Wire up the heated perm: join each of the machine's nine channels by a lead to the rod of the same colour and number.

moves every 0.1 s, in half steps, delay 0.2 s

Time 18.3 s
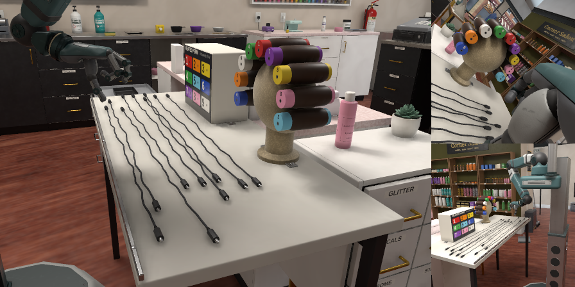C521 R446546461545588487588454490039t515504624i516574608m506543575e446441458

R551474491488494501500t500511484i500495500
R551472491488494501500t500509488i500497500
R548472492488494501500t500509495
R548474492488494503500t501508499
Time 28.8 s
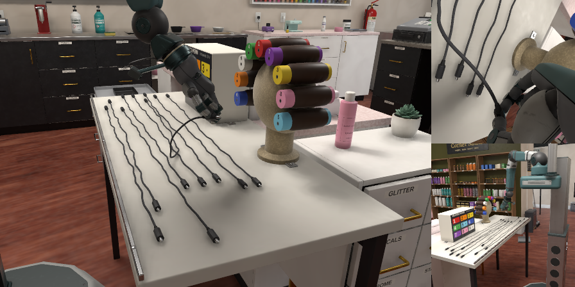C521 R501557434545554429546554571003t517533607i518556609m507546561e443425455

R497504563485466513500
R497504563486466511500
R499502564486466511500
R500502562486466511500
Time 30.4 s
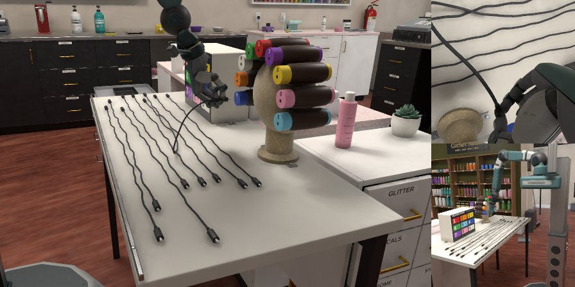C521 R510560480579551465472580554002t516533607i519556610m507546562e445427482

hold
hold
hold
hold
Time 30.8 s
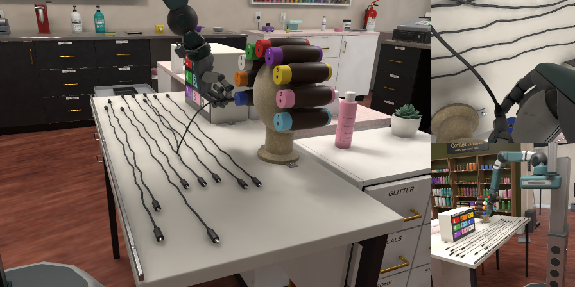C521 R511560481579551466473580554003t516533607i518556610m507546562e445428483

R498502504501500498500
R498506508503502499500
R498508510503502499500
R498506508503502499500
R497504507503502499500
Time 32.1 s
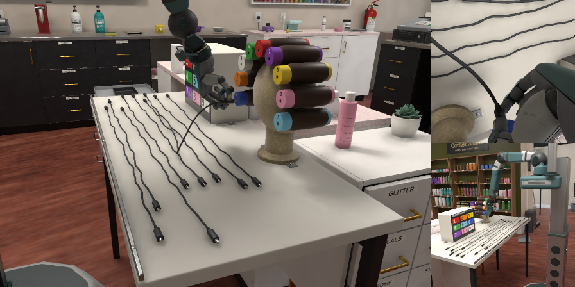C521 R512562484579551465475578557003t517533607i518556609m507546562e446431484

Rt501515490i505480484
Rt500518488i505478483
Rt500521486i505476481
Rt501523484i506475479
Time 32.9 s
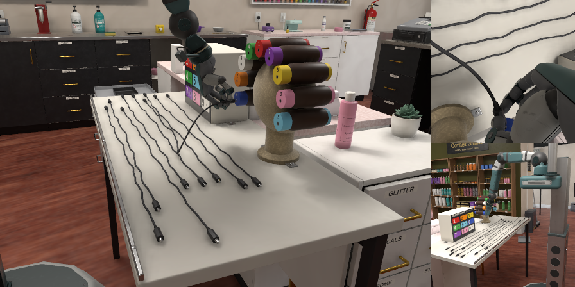C521 R513562485579550464477578558003t519533608i519555609m507546562e446431485

hold
hold
hold
hold
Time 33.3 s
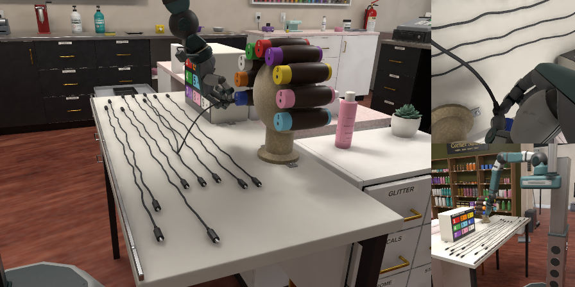C521 R513562485579550464477578558003t520533608i519555609m507546562e446431485

R507500499
hold
R509500500
R511500501
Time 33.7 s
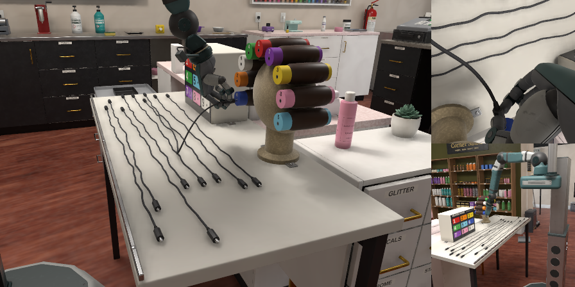C521 R513562485579550464477578558003t520533608i519555609m507546562e446431485

hold
R513498501t499523483
R515498501
hold
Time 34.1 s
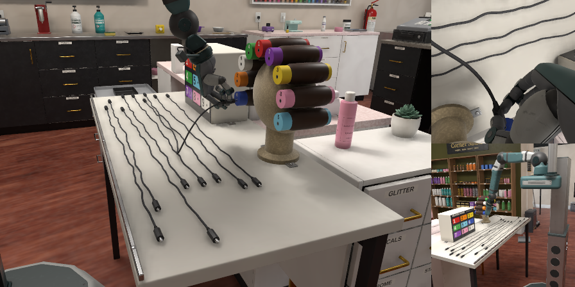C521 R513562485579550464477578558003t520533608i519555608m507546562e446431485

hold
hold
hold
hold
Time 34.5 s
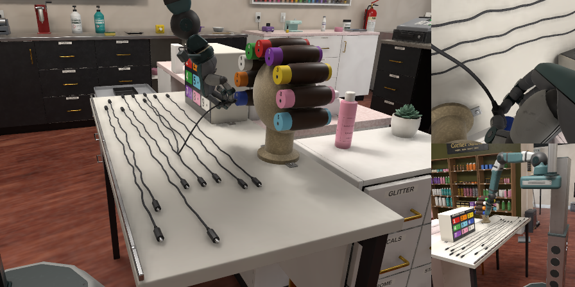C521 R514562485579550464477578558002t520533608i519555609m507546562e446431485

hold
hold
hold
hold
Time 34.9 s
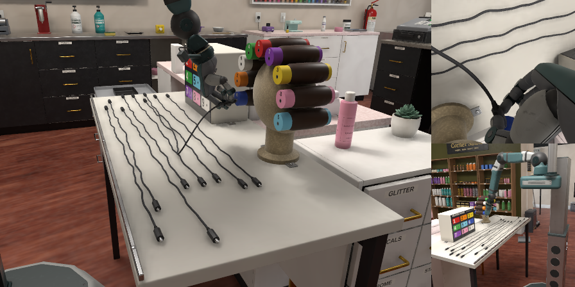C521 R514562485579550464477578558002t520533608i519555609m507546562e446431485

Rt498522482
hold
R510496502501504507500
R512496503502508514500
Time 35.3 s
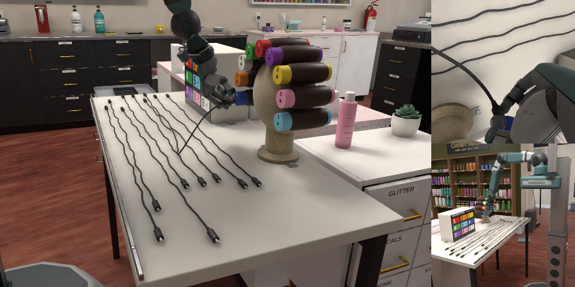C521 R514562485578551464477578558002t520533608i519555609m507546562e446431485

R514494504502508519500
R515494505500508518500
R518496504
R520498505501502503500
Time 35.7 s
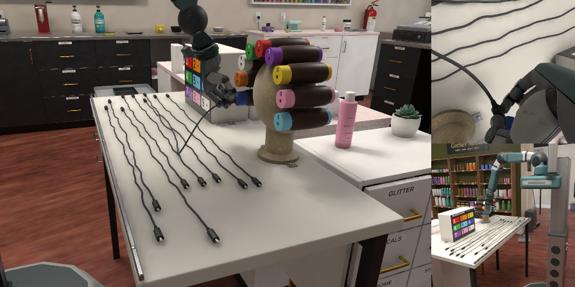C521 R514562485570560461471574561002t521534608i519556609m507546562e446431485

R522498506
R522496506t500523483i506476481
hold
hold
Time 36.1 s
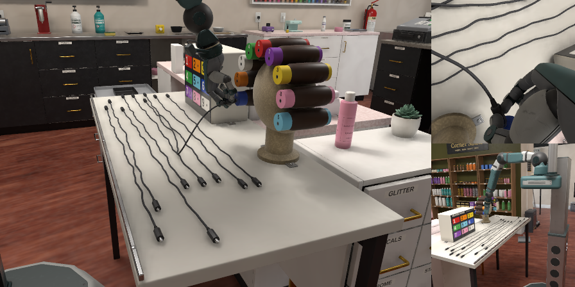C521 R514562485568561460470573561001t522534607i519555608m507546562e446432485

hold
hold
hold
hold
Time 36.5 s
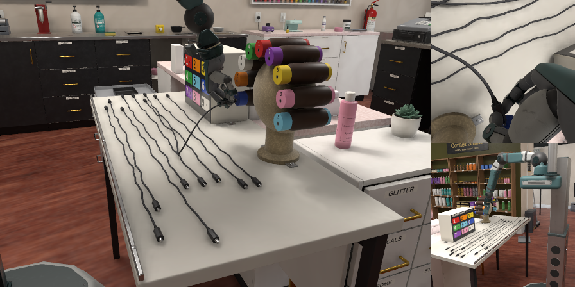C521 R515562485568561460470573561001t524534606i519555608m507546562e446432485

hold
hold
R514494502502500492500
R513494501501498483500
R511494501502498481500
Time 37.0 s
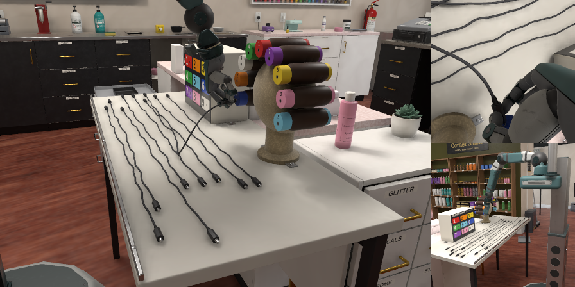C521 R515562485569560460471574561001t524535606i519555608m507546562e446432485

R509494500502498481500
R509494500501500487500
hold
hold
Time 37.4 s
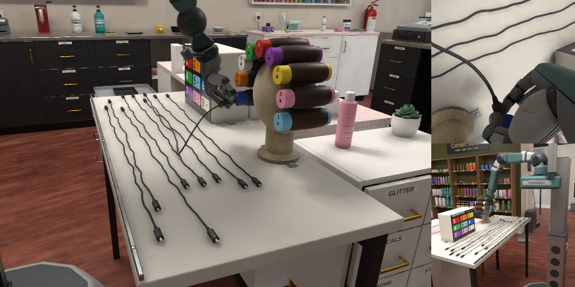C521 R515562485576553462478576561001t524535606i519555608m507546562e446432485

R513492501498498504500
R514494502497496512500
R516494503495494515500t496521485i506476480
R521494503495494515500
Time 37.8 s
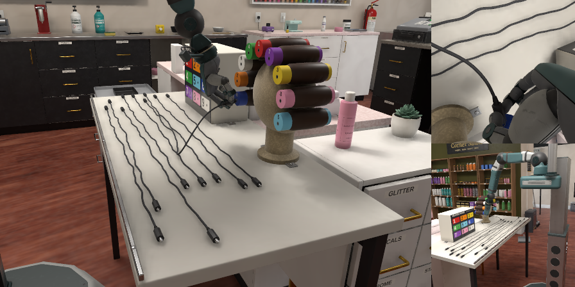C521 R515562485575554462476576561001t524535606i519555608m507546562e446432485

R522496504
R524494505499498502500t497521485i506477482
R526494506
R528494506
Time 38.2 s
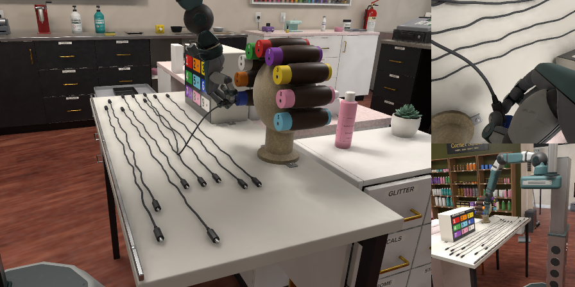C521 R515563486570560463467575558000t525535606i519555608m507546562e446433485

hold
R526494506
hold
hold
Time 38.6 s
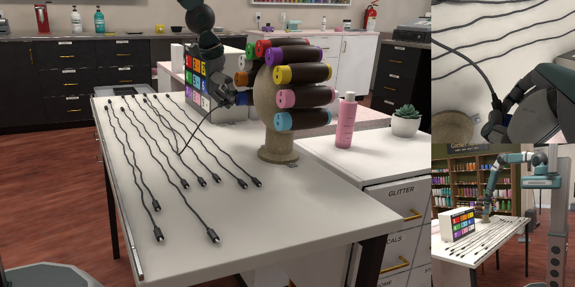C521 R516563486570561463466574558000t527535605i519555608m507546562e446433485

R522494504500498491500
R520494505500496487500
R518494504501494485500
R516494503499494484500
R514494502500496482500
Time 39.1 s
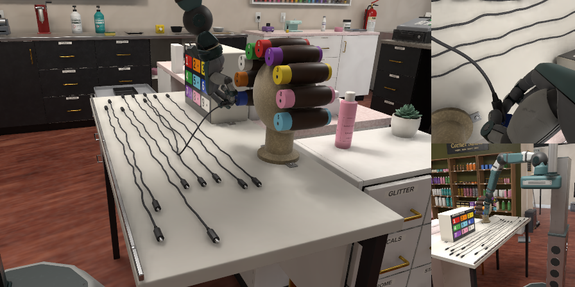C521 R516563486575556464470577557000t527535605i519555608m507546562e446433485

R512494503500496482500
R510492502499496484500
R508492502499496484500
hold
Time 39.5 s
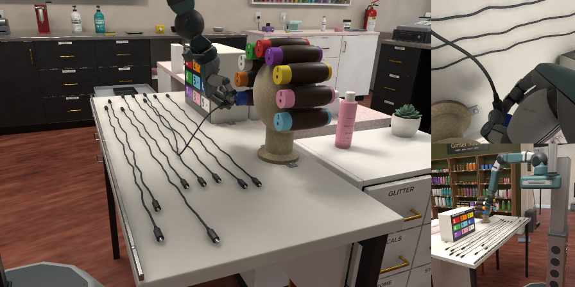C521 R516562486581549467475579556000t527535605i519555608m507546562e446433485

hold
hold
R513492501498498504500
R514492502495496511500
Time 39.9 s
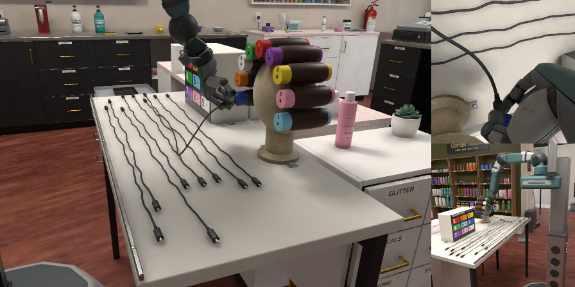C521 R516562486583545468478581555000t527535605i519555608m507546562e446433485

R518492504495494515500
R520494505495494515500
R522494506498496510500
R525494507
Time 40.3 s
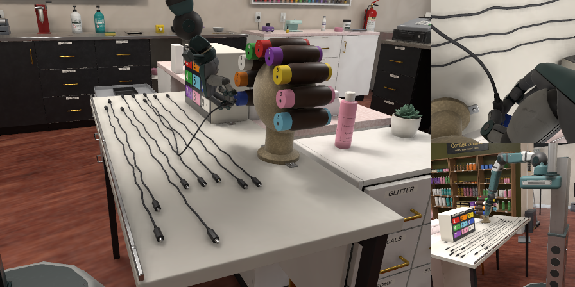C521 R516563486580551469469580552000t527535605i519554608m507546562e446433485

R527494508
R530494507
hold
hold
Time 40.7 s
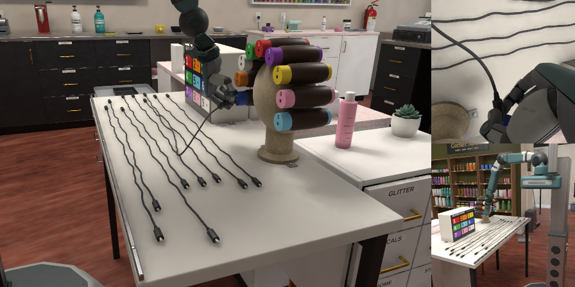C521 R516563486578554469466579551000t528536605i519554607m507546562e446433485

hold
R518494504
R509494500
R496494494501502498500
R483494490
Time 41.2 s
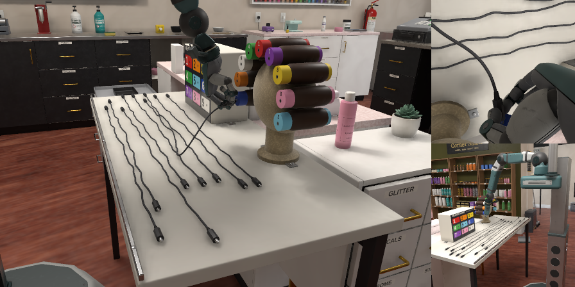C521 R516563486579554469466579551000t528536604i519554607m507546562e446433485

R477494487
R475496488
Rt495519486i505478482
Rt495516489i505481486m500500499
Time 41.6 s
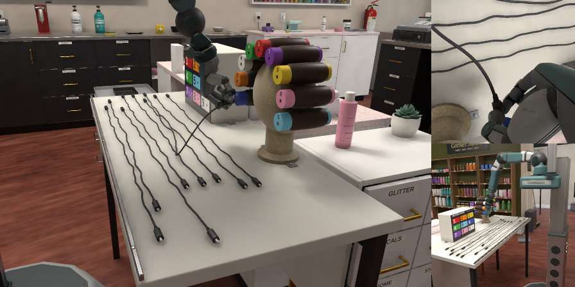C521 R512562484579553468467579551000t526535606i519554608m507546562e446430485

Rt495512492i504484489m500500498
Rt494508495i503488492m500500499
hold
Rm500500501
